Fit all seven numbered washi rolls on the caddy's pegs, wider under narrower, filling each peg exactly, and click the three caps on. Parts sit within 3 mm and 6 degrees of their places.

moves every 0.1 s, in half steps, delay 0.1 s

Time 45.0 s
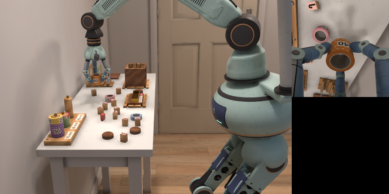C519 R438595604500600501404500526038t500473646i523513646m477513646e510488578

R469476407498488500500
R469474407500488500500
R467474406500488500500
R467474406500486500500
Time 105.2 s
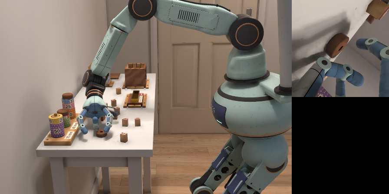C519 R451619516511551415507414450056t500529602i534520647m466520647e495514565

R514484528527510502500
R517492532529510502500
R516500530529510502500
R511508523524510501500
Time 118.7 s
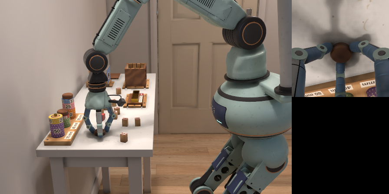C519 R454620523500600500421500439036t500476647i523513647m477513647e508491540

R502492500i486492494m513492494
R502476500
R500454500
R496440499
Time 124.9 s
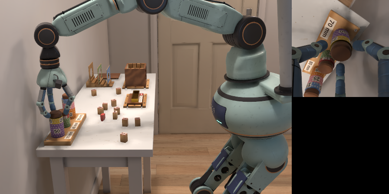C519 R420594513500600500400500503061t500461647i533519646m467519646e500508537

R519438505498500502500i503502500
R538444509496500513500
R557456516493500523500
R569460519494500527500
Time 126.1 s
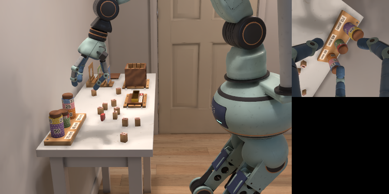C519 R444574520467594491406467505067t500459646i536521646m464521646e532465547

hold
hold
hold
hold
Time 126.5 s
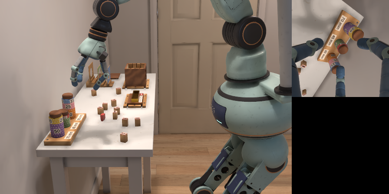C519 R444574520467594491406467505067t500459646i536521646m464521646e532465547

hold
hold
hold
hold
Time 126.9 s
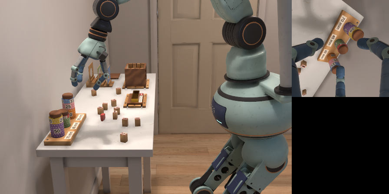C519 R444574520467594491406467505067t500459646i536521646m464521646e532465547

done
